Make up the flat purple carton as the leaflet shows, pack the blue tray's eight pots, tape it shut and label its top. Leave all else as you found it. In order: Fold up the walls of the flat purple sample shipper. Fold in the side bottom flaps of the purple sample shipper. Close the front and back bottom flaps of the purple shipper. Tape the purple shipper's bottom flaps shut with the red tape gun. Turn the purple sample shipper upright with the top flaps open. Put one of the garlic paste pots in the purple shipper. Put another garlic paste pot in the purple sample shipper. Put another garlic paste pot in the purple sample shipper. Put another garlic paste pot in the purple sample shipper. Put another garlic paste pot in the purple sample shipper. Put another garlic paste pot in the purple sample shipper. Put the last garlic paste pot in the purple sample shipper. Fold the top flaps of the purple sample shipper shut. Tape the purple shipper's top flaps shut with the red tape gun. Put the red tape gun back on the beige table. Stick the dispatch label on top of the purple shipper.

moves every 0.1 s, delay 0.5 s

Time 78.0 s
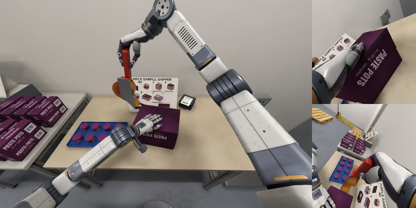C543 R469546360477597489404479518016t517537623i522567626m504568624r488563621l472565610e556549319 L495635335522594527439535428030t556396574i527357597m505347603r483356599l460377585e404625261 E500543

R500539503e509505503 Lm502510509r499497494
R503533502e511504503 Li500504503r499497493
R505526501e511502502 Lr499497493
R503516501500500500500e506500501 Li499504504m501511511r500500499e502499505
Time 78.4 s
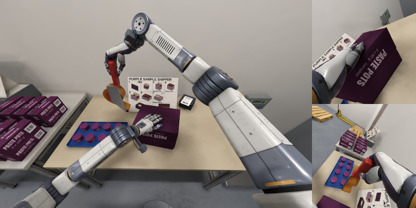C543 R454559362479597489403481517016t516537623i522567626m504569624r488563621l472565610e546546318 L495635335522594527439535428030t556396574i527356597m505346602r483355598l460377585e404625261 E500543

R502506501e502499501 Li500502503m501510510r501502503
Re502499500 Lr501503506
R501500501t503528487i498477491 Li500503504m501510511
R501499502500500501500 Li500505505m501510511
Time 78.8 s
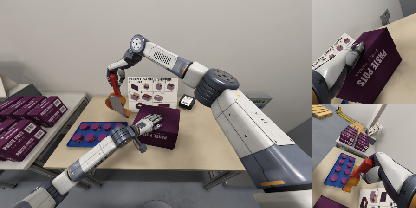C543 R452574363481597489403483518016t516537623i522567626m504569624r488563621l472565610e548548318 L495635335522594526439534428030t556396574i527356596m505346601r482353595l460377585e404625261 E500543

Li500505506m501511512r500501501
R501499501 Lr500500499
R508498500498499498500 L500512499i500505506m501511511r500501500
R515498498497498495500 L500515499r500501501
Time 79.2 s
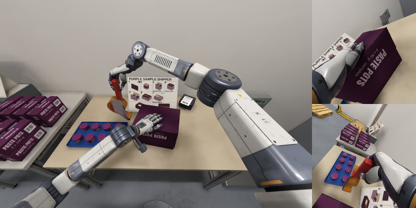C543 R452579363481598489403483518016t516537623i522567626m504569624r488563621l472565610e550548318 L495635335522594526439534428031t556396574i527355595m504346600r482354595l460377585e404625261 E500543

R520498498496497493500 L500516499
R520498498496497492500 Lm502513512
R518499499496498490500 Lm502513513
R514499500496499487500 Lm502514514r500502503
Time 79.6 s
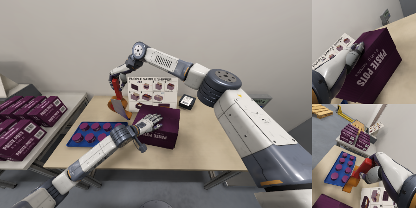C543 R452579363481598489403483518016t516537623i520567625m504569624r488563621l472565610e550548318 L495635335522594526439534428030t556396574i527356596m504346602r482354596l460377585e404625261 E500543

R507500501495499482500
R501500502495499477500 Lr500503504
R499500501496500481500t504532485i500480493m500493499 Li500507507m502515515
R500499500498500490500 Lr500504504
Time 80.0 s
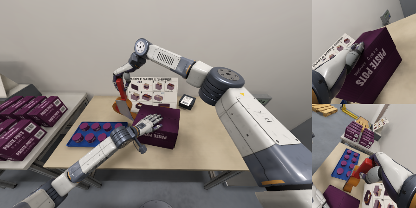C543 R459578362490598484401493515016t516537623i520567625m504568624r488563621l472565610e551546319 L495636335523593528440536429031t556396574i526355596m504345600r482353595l460377585e404625260 E500543

Lm501516515r500504504
R506500502t509532484m500489497 Li499507507
Li499507507m501516515r500504504
R501501502500500500500 Li500507507r500503504
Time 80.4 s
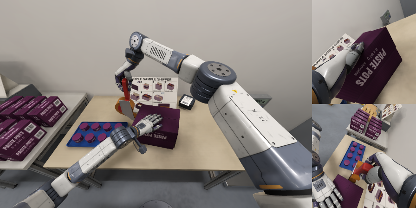C543 R463578361513597478402516514017t514534624i520564624m505567622r488563621l472565610e538541316 L495636335523593528440536429031t556396574i527355595m504345600r482353596l460377585e404625260 E500543

R496500502502500509500e522501507 Li500507508r500503504
R492498503504500520500e541507512 Lm501516515
R491496503505500527500
R490496503504500527500t507530485i499478492 Li499507507
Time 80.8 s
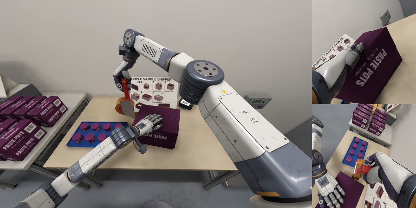C543 R463578361520595476404523513017t511535624i521565624m505570624r488563621l472565610e531540314 L495636335523593528440537429030t556396574i527357596m504346601r482355597l460377585e404625260 E500543

R493497502503500518500t505528487
hold
hold
Lm502516515
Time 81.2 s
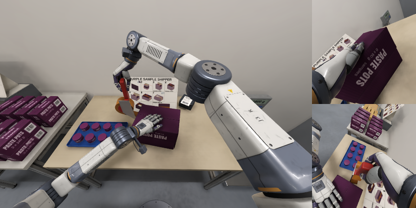C543 R461578362507598479401510513016t514536624i521566625m505569624r488563621l472565610e540541316 L495636335523593528440537429030t556396574i527357597m505346601r482355597l460377585e404625260 E500543

Li500506507
hold
hold
R502500502499500500500 Li500505506
